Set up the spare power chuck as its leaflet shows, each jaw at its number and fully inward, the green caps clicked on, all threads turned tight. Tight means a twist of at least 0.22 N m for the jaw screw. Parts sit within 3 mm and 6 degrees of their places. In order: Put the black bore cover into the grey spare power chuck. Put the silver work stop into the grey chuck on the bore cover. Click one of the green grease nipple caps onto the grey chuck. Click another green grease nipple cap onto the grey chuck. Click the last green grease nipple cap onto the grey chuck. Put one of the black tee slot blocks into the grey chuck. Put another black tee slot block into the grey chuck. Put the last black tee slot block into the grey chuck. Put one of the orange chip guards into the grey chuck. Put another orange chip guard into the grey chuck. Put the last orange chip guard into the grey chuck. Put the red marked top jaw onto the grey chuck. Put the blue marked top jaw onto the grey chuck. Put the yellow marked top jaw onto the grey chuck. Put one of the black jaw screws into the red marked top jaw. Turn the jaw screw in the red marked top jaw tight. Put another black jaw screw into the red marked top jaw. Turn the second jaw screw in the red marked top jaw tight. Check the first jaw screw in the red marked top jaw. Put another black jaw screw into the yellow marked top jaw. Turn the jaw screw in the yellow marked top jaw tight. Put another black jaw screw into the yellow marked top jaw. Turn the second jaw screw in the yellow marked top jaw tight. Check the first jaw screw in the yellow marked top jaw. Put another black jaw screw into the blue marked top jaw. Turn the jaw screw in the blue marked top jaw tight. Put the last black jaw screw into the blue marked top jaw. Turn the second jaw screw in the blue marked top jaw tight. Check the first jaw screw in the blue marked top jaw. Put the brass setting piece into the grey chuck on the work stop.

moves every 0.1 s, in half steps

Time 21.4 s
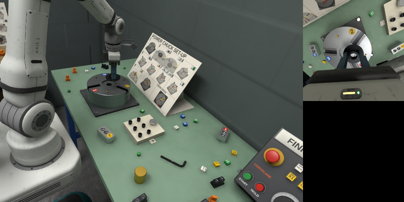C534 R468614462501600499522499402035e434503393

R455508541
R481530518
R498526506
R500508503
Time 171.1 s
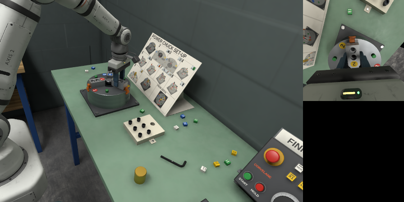C534 R476624460500600500454500411036e430516396

R500508500
R500506500
R498504499
hold
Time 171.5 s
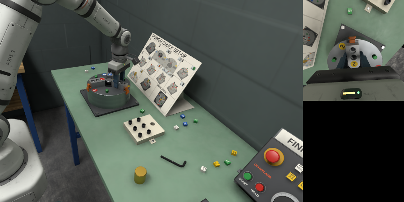C534 R476625460500600500454500411036e431516396

R500496500
R498496499
hold
hold
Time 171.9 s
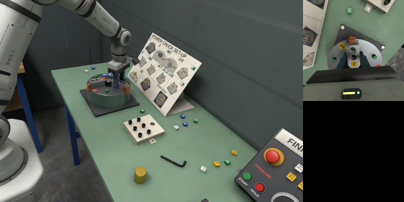C534 R476625460500600500454500411036e431516396

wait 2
R500500500501500498511
hold
R500500497
hold
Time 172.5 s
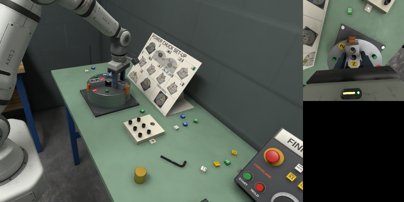C534 R476625459500600500454500411047e430516396

hold
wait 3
R502500501
hold
hold
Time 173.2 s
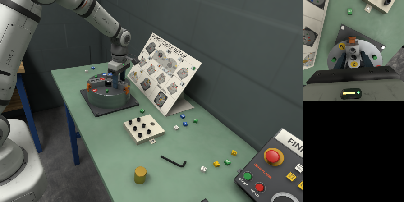C534 R476625459500600500454500411047e431516396

hold
R498476499
R501450496500494500483
R510438475500470500500
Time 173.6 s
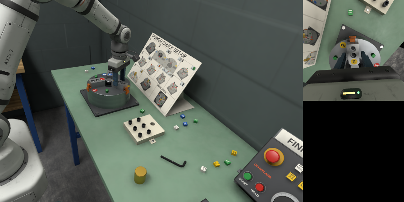C534 R476620459500600500456501410047e429515394

R519446449500440500500
R527474430498418499500
R532502421497408500500
R533516422497404500500
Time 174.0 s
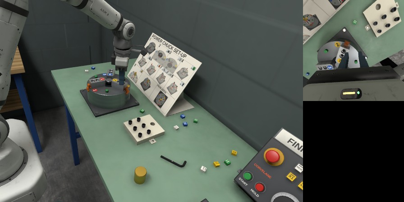C534 R482614445500600500510500401030e428510385

R532516423498404499500
R529514424498402499500
R530514427500402500500
R531522428500402500500
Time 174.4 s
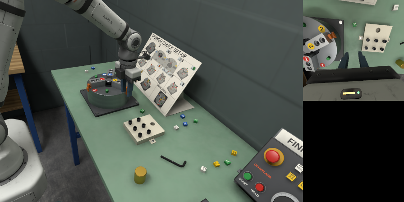C534 R488618429500600501574501433030e430508378

R530532427498404499500
R524554440498412499500
R518570458498422499500
R510566477498448499500
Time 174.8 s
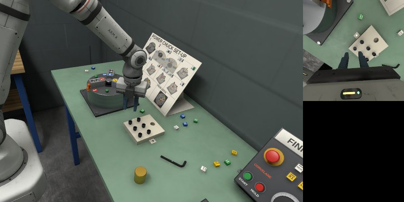C534 R494629416500600500600500492030e435510376

R502550491498474499500
R498526499500490500500
R499508502500496500500
hold
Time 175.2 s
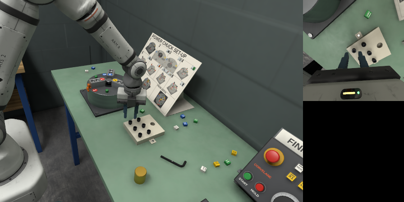C534 R494635415500600500600500504030e439512378

R500498500
hold
hold
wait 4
R502518501
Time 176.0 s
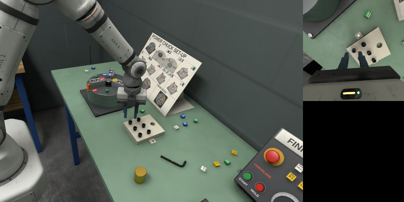C534 R494636415500600500600500504030e439512378

R502534501
R502538501
R502530501
R500516500
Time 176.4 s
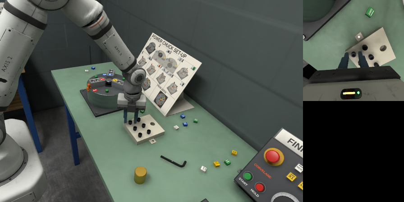C534 R494643415500600500600500504030e443515381

R500504500
hold
hold
R500500500500500500470
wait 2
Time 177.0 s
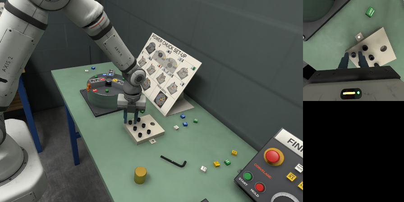C534 R494643415500600500600500504029e443515381

hold
hold
hold
hold
hold
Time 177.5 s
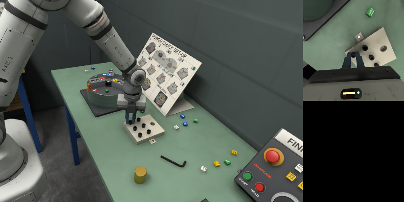C534 R494643415500600500600500504015e443515381

R500474500
R500446500500494500500
R493420505500470500500
R485406513500446500500
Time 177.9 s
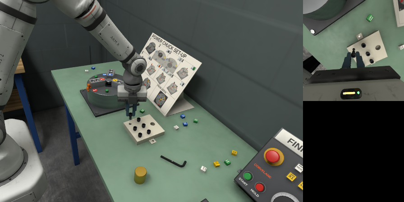C534 R494630416500600500598500520015e438511378

R469406529500426500500
R455418544500414500500
R445438554500408500500
R440456560500404500500
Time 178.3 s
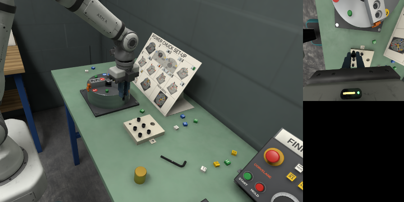C534 R484614426500600500566500575015e426506374

R438468563500402500500
R435476563499402502500
R435478563500404500500
R435476566500404500500
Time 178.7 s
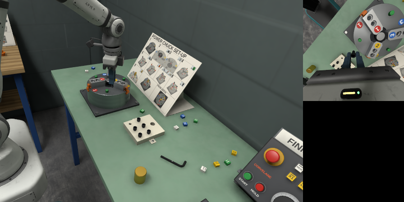C534 R470609440501600500498500600015e419505377

R430474570502404501500
R429478571500408503500
R433492567500418500500
R442508558500432500500
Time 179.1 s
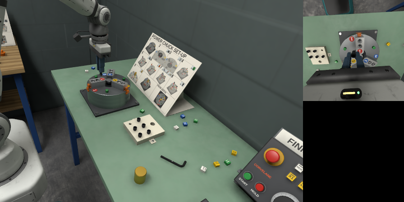C534 R455606455501600499437501578015e415505381

R463526537502454501500
R486536515502476501500
R499524502502490501500
R500508500
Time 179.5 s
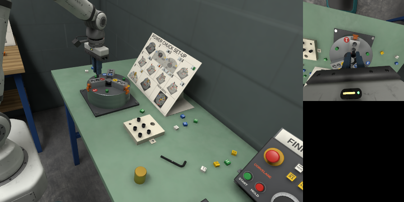C534 R452611459500600500425500566015e415507386

hold
hold
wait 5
R501516498
R501530498
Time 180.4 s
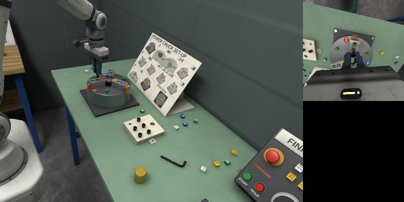C534 R452612458500600500425500566015e416507386

R501522498
hold
hold
R500500500498500499500
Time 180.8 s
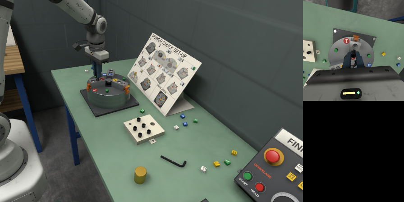C534 R452615458500600500425500566015e416508387

hold
hold
R500500500
R500504500
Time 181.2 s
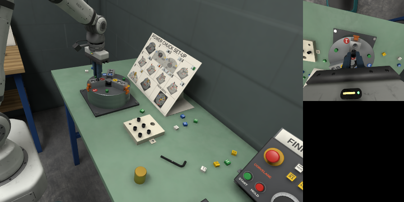C534 R452615458500600500425500566015e416508388

R500508500
R500510500
R500508500
R500508500
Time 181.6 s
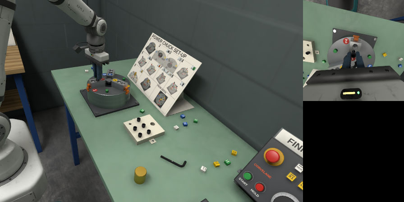C534 R452617458500600500425501566015e417508389

R500508500
R500510500
R500510500
R500508500
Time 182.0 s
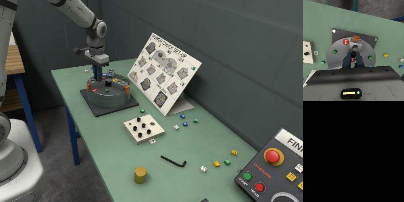C534 R452620458500600500425501566015e417509390

R500508500
hold
R500500500
hold
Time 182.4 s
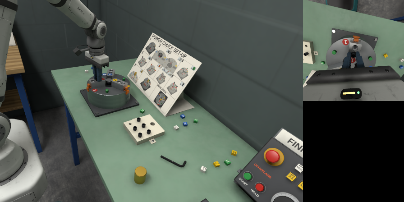C534 R452620458500600500425500566015e417509390

hold
hold
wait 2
R503500500502550501500
R503502500502598501500
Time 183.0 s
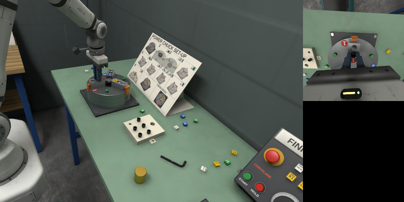C534 R452620458500600500444500583015e417509390

R502502501500616500500
R502502501500618500500
R502502501500620500500
R502502501500620500500
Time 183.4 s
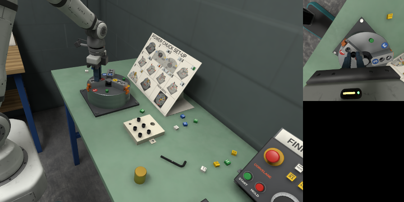C534 R452620458500600500529500596015e418509390

R502502501500618500500
R502502501501618498500
R502502501501620498500
R502502501500620500500
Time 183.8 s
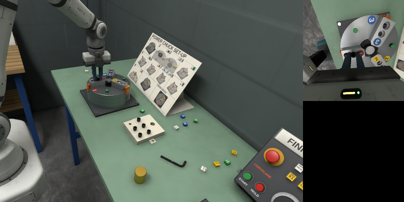C534 R452620458500600500593500538015e418509390

R502502501500618500500
R503502500501618498500
R503502500501618498500
R502502501502618501500
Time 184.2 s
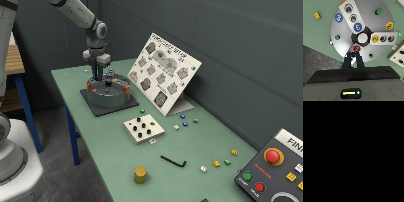C534 R452620458500600500588500452015e418509390

R502502501500620500500
R502502501500620500500
R502502501501618498500
R503502500501618498500
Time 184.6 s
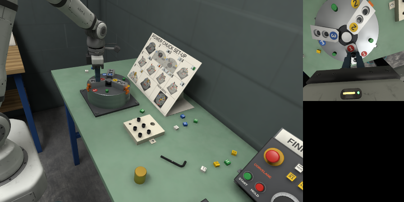C534 R452620458500600500518500402015e418509390

R502502501500618500500
R502502501502618501500
R502502501501620498500
R503502500500620500500
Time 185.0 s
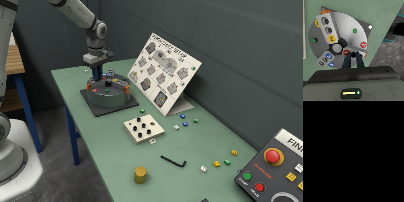C534 R452620458500600499434500425015e418509390

R502502501500618500500
R502502501501612498500
R502502501501586498500
R503502500500558500500
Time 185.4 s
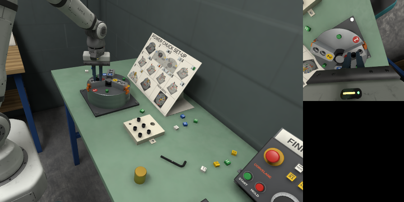C534 R452620458500600500401500487015e418509390

R502502501500542500500
R502502501501538498500
R503502500501540498500
R502502501500536500500
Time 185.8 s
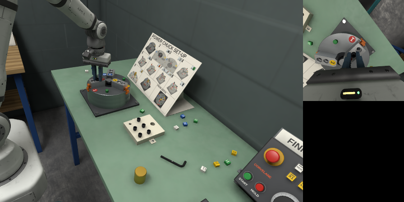C534 R452620458500600500401500517015e418509390

R502502501500522500500
hold
hold
R500500500500500500500
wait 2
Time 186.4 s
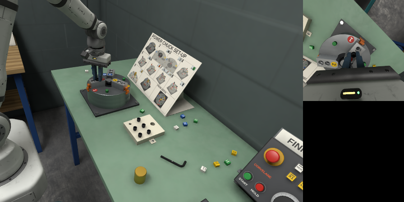C534 R452620458500600500403500524015e418509390

hold
R500500500500500500510
R500500500500500500506
hold
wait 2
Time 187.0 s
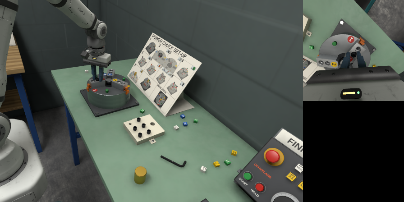C534 R452620458500600500403500524021e418509390

R500494500
R500486497500496500500
R500488497500460500500
R500494500501412498500
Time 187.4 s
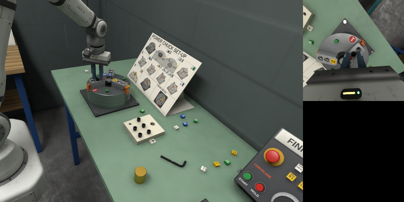C534 R452618458500600500400500502021e417509389

R500498503500386500500
R500500500500382500500
R500500500500382500500
R500500500500380500479
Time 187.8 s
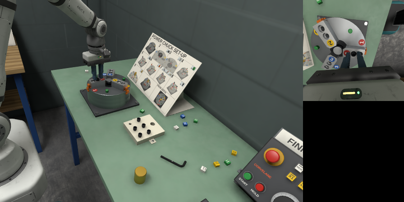C534 R452618458500600500435500424021e417509389

R500500500500380500500
R500500500500382500500
R500498500500382500500
R500498500500380500500
